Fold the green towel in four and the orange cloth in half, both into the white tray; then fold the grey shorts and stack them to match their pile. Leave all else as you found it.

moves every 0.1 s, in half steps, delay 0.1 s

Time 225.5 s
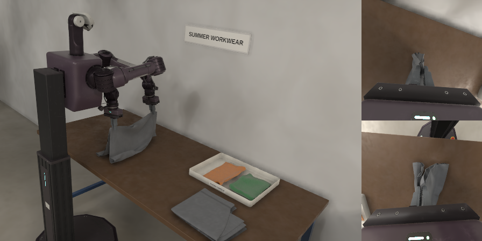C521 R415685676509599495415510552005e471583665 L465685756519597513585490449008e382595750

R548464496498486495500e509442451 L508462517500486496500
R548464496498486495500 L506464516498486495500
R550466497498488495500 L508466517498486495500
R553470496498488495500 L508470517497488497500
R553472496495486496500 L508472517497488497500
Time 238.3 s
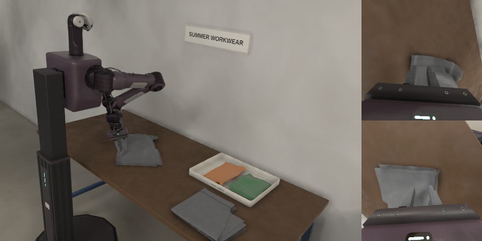C521 R429715669524597503404524483035e474605663 L408717761532592522593465512030e327611771

R581494507501498507500e552490363 L550490501496504514500
R581494507498498508503e535496371 L549492503496504514500
R582494509498496508500e519502383 L553492505496504514500
R581498507498496508503e509506400 L551500504495506515504
R581504507498498510500e504498429 L552502502495506515500
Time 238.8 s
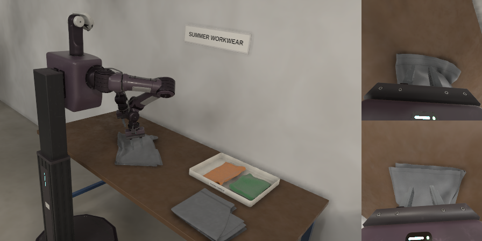C521 R454713671515599503403515480045e487603622 L424716762519597516597479508038e351611767

R576512507498498510503 L550508501498506514500
R574522508498496510500 L550516501498506514500
R567532507498496510500 L548526500496506514500
R561538506498496510500 L545530499497506512500
R553538505498498508500 L538528498499504511503
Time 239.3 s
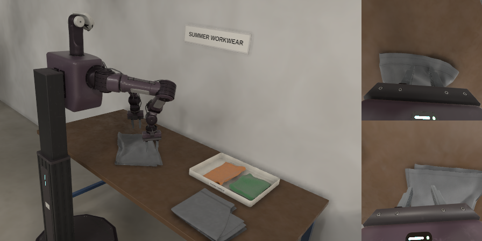C521 R473718673506600501403506477048e487603616 L438720763507599512600492503038e368614759

R540532503499498506500 L527524499498504508500
R526522501498498504503 L518516499499502506500
R513510501499500502500 L506508501
L500500500500500500500
hold
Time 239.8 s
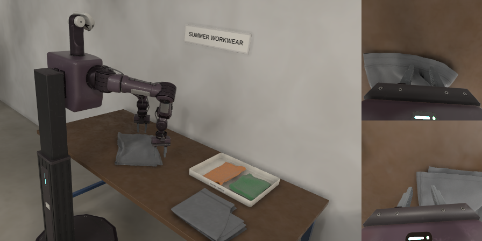C521 R484726674500600500403500476048e487606619 L446726762500599511600500500041e382619746

hold
hold
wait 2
L494498499
R494498499 L491496500
R493496501 L491496500
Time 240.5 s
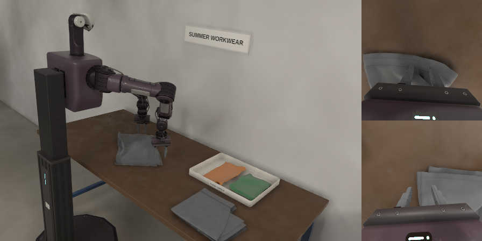C521 R484726674500600500403500476051e487606619 L446726762500599511600500500041e381619746

hold
hold
hold
R498510499 L496510498
R498522499 L496522500
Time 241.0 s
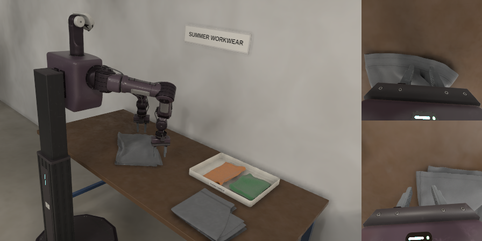C521 R484726674500600500403500476051e487606619 L445725763500599511600500500041e381619747

R499526497 L496526498500502500500
R498524499 L498522499
R496514498 L496512498
L494502499501500498497
hold
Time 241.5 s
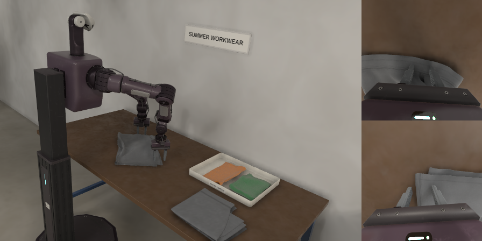C521 R484732674500600500403500476051e486609621 L445732763500599511600500500041e382623743

hold
L496498500500500500509
hold
hold
hold
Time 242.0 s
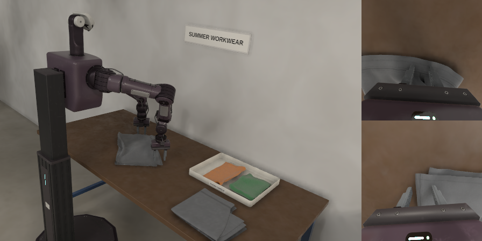C521 R484732674500600500403500476051e486609621 L445732763500599511600500500040e382623743

hold
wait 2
R498502499 L496500498
L496502498
R497502501 L494502499
R497502501 L494502499
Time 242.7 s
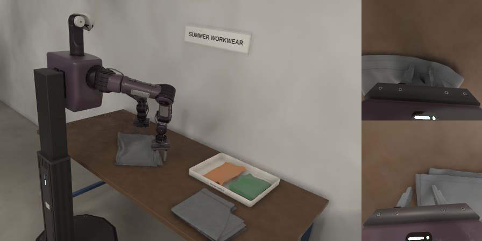C521 R484733674500600500403500476051e486609622 L445732763500599511600500500040e383623743

R496502498 L496502500
R496502498 L496502498
R498504499
hold
R498502499 L496500500
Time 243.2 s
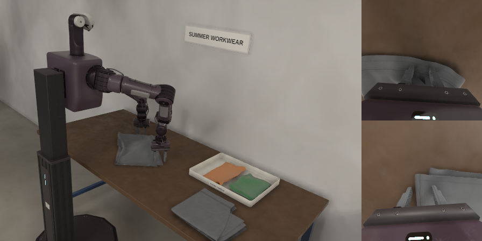C521 R484734674500600500403500476051e486610622 L445733763500599511600500500040e383624742

R497502501
L495500497
R496500498500500500492 L495500497500500500494
L495502497
L496502500
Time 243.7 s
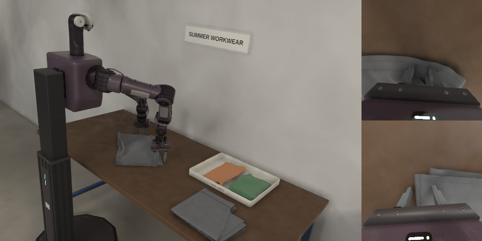C521 R484734674500600500403500476050e486610622 L445734763500599511600500500040e383624741

hold
hold
hold
R498500499501500498492 L494500499500500500495
R498502499
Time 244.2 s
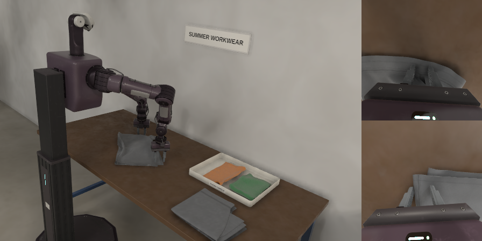C521 R483734674500600500403500476035e486610622 L445734763500599511600500500029e383625740

hold
L496498498
R500502500498500499492 L496500498500500500495
hold
hold
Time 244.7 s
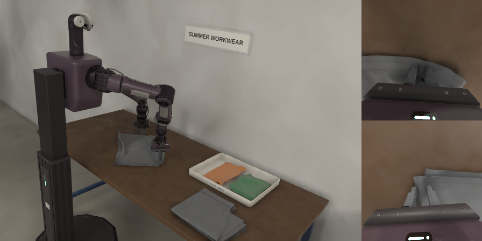C521 R484735674500600500403499476027e486611622 L445734763500599511600500500024e384625740

R498502499501500498500 L496500500
R498502499501500498493 L496500500500500500494
hold
R498502499
L494500499
R498502499500500500492 L494500499500500500495
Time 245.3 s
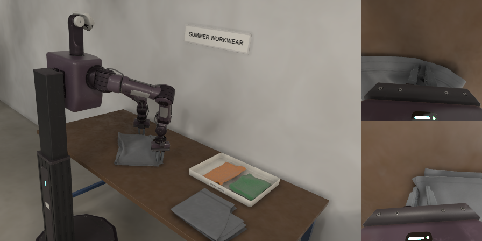C521 R484734674500600500403500476020e486611622 L445735763500599511600500500018e384625740

hold
hold
hold
R498500499500500500494 L494502499500500500493
R498502499500500500494 L495500497500500500493
L495500497
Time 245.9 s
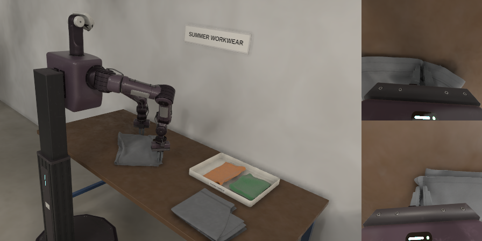C521 R484734674500600500403500476006e486611622 L445735763500599511600500499008e384626740

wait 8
L494502499
hold
hold
L494500499
hold
hold
hold
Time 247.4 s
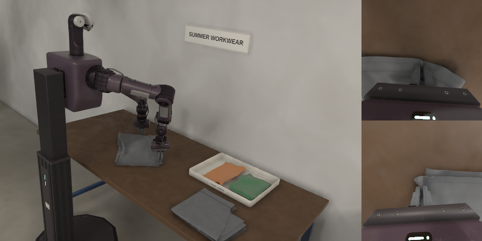C521 R484734674500600500403500476006e486611622 L445735763500599510600500499008e384625740

hold
hold
L494502499
hold
hold
L494500499
hold
hold
hold
hold
hold
hold
L494502499
hold
L494500499
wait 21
R495494497 L492494498
R492484498e500502491 L489488499
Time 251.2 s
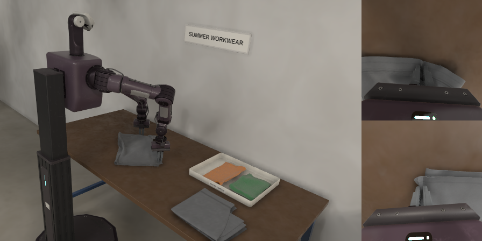C521 R484734674500600500403500476006e486611622 L445735763500599510600500499008e384625740

R489472499e499502482 L489478499
R486464498499500497500 L487468499
R484460497 L485464500
R486458498 L485462500
R485458500 L485464500
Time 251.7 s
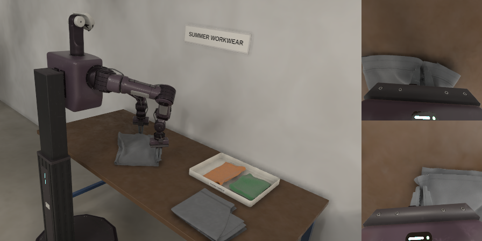C521 R481726674501600500403501476006e486608616 L443728763500599511600500499008e379619749

R485458500 L485466500
R485460500 L487466500500498500500
R487462499 L487468499
R487470499 L489474499
R491478500 L491482500
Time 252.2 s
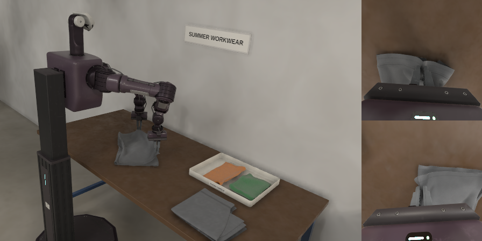C521 R478715674501600500403501476006e487604613 L440719763500599511600500500008e374614754

L494490499
R496496498
hold
hold
R497498501
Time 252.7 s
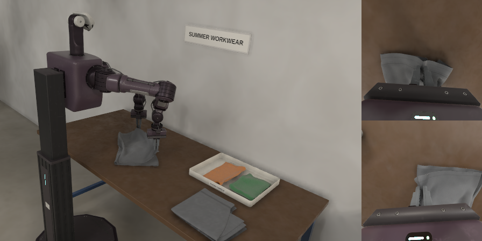C521 R477713673500600500403500476006e487603612 L440717763500599511600500500008e374613755

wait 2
R493492501 L493494501
R486482502 L490486502
R480472504 L488478503
R475466506 L483474503
R469460505 L479474503
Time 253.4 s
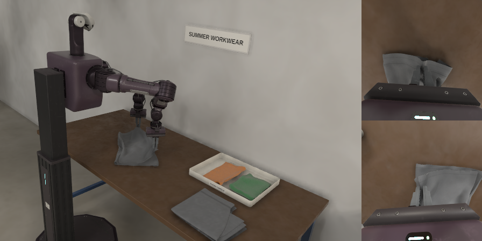C521 R475710674500600500403500476006e487602612 L439715764500599511600500500008e372612757

R466458506 L478472505
R464460506 L476472504
R463460503 L476472504
R463460503 L476474504
R461462504 L474476503499502502500
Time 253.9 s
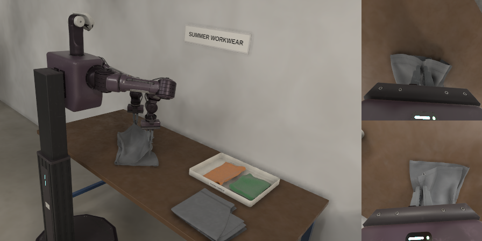C521 R466699676501600500403501476006e487599612 L433707765500599511600500500008e366608762

R459462503 L473478501
R462462502 L473478501500500500500
R460466501 L472480503
R456466500e501474522 L472482503
R455466497e501460527 L471482500
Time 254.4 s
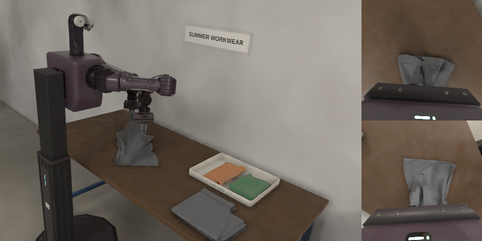C521 R456689677501600500403501476006e487596615 L426702766500599511600500500008e359604765

R457468498e500470524 L470482499
R458472496e498474523 L471484500e480488506
R460474495e496470527 L472488498
R469478496e496474522 L478490499
R476486495e498488514 L483494499
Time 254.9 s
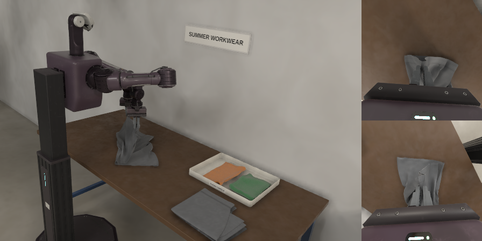C521 R445681676501600500403501476006e487587622 L419697766500599510600500500008e352601768

R486492498e502496505
Re501498503
hold
L496498498
hold
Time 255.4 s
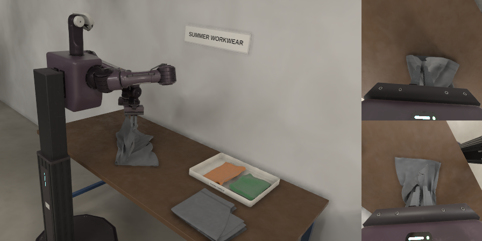C521 R442680676500600500403500476006e486585624 L417697766499599510600501500008e350601769

hold
hold
R498498499
hold
hold
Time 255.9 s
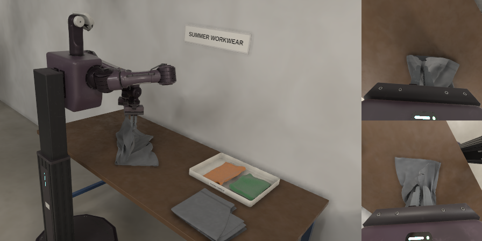C521 R442679676500600500403500476006e486585624 L417697766500599510600500500008e350601769

hold
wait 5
B494504500
B485512500
B474521500
B465528500
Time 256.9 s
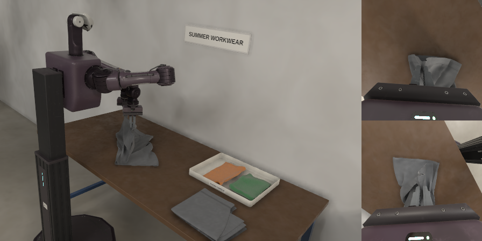C521 R438680675500600500403500476006e483585623 L414697765499599510600501500008e346601768

B458533500
L492498498 B454536500
B452538500
B454537499
B457534499
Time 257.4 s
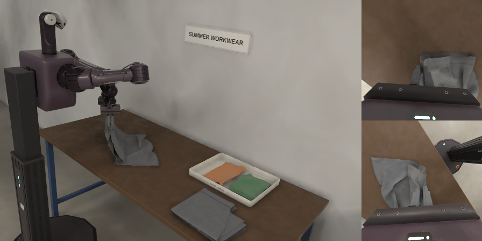C521 R405679670501600500403501476006e454585619 L381697760500599510600500500008e317601764

B463529500
B471523500
B481515500
B491507500
R508502497501500503500
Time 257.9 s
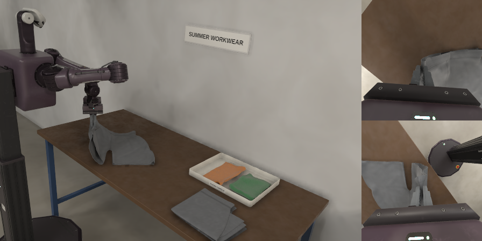C521 R384679667501600500403501476006e430585615 L360697757500599510600500500008e294601760

hold
hold
hold
hold
hold
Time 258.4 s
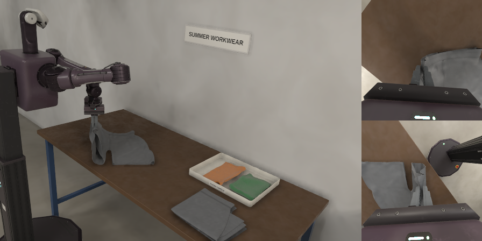C521 R386680666500600500403500476006e430585614 L362697757499599510600501500008e294601760

hold
hold
hold
hold
hold
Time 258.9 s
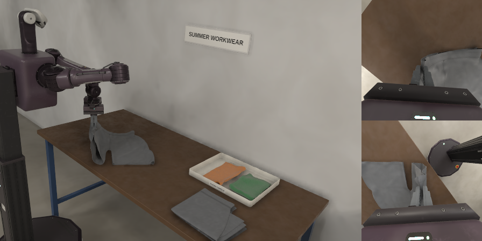C521 R386680667500600500403500476006e430585614 L361697757500599510600501500008e294601760

hold
hold
hold
hold
hold
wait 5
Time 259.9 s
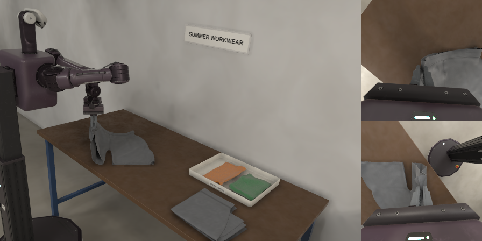C521 R385679666500600500403500476006e430585614 L361697757500599510600500500008e294601760

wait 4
B505496500
B513489500
B523480500
B531473500
B537468499
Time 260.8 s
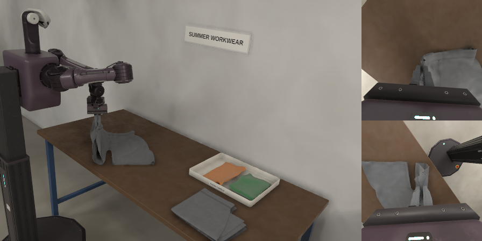C521 R396679668500600500403500476006e442585615 L372697758500599510600500500008e306601761

B540465499
B542464499
B542464500
B540466500
B535470500
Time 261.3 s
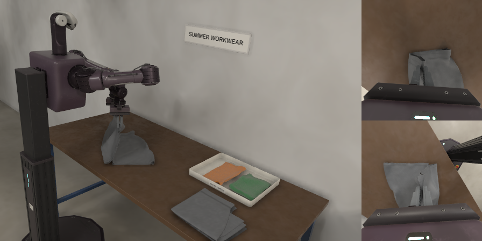C521 R425680671500600500403500476006e466585618 L400697761499599510600501499008e330601764

B528475499
B520482499
B512490500
hold
hold
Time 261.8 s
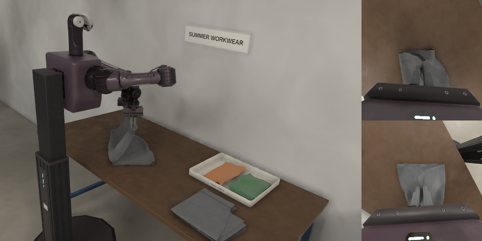C521 R441680672499600500403499476006e484585620 L417697763499599510600501499008e348600766

hold
hold
hold
hold
hold
